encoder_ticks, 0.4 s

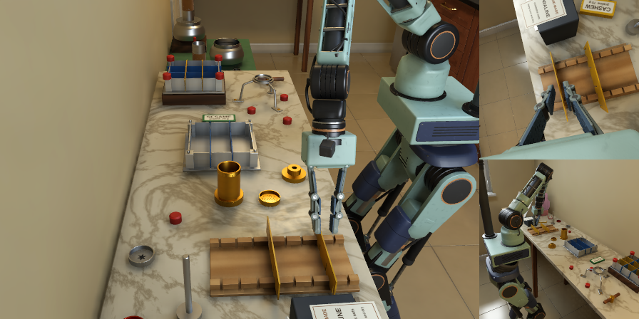R joints -13 44 43 104 -29 29 -23, 380 444 106, 0 34 -94, 100 -1 0, 22. Torso joints 387. Base. Camera 611 1157 704, -6 -85 -53, -100 7 1
1899,2550,2533,3226,1716,2378,1792,22,387,0,0,2048

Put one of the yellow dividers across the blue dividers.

1881,2566,2514,3223,1705,2361,1801,22,387,0,0,2048
